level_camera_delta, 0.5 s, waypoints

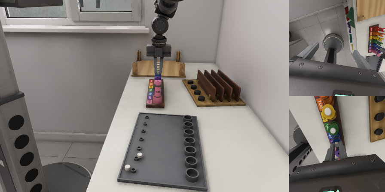R 66 332 996, 0 100 0, 100 0 -6, 13. L -295 55 1279, 0 100 0, 85 0 -52, 110. Camera 473, 0 42 91, 100 0 0

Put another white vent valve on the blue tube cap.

R499509500500500500487 L500500500
